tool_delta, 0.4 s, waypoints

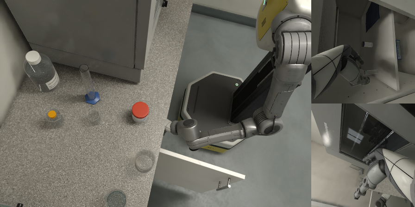R 221 727 776, -1 -10 -99, -99 14 0, 104, tips 9 -10 133, 25 112 135, 7 113 135, -11 113 131. L 94 1290 388, -58 74 -33, 54 5 -84, 31, tips 13 -18 134, 16 -83 136, 7 -47 80, -11 -43 71. Camera 1455, 9 92 38, 100 -10 0

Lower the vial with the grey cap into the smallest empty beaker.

R500500500500500500500 L450435621493498492499t500499500i500500500m500500499r500500499
